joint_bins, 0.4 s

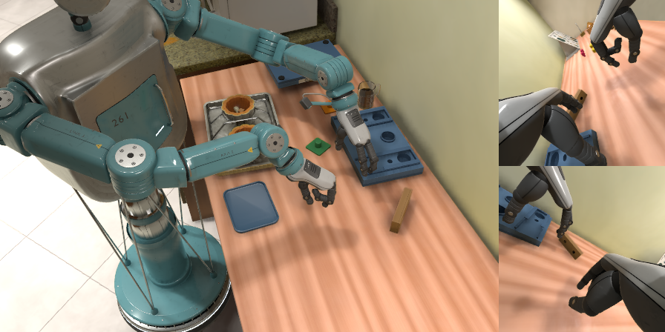R joints 84 -6 -90 54 53 -58 50, 594 100 102, 0 0 -100, 94 34 0, 9, tips 15 30 125, 15 64 126, 6 43 74. L joints 53 39 -38 84 53 -69 3, 596 267 102, 0 0 -100, -92 38 0, 93, tips 15 6 124, 21 -102 125, 4 -102 125. Torso joints 364. Base. Camera 934 -510 969, -46 52 -72, 80 59 -9

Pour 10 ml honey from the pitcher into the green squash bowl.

128 128 128 128 128 128 128 25 128 128 128 128 128 128 128 128 128 107 163 148 138 154 134 114 172 128 122 129 128 136 128 128 133 128 128 128 128 128
